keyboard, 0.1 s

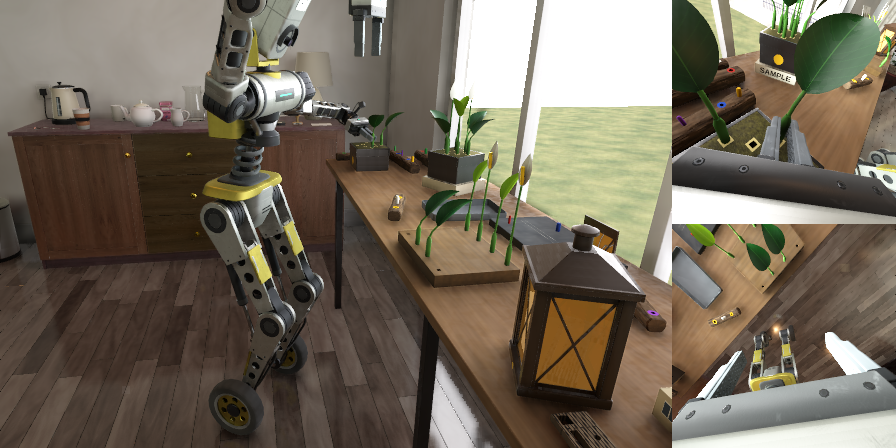R 75 12 1173, 0 100 0, -38 0 -93, 110. L 160 372 2039, 63 44 -64, -71 -1 -70, 11. Base. Camera 1315, 0 35 94, 100 -1 0

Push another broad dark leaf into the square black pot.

L> f2 x11
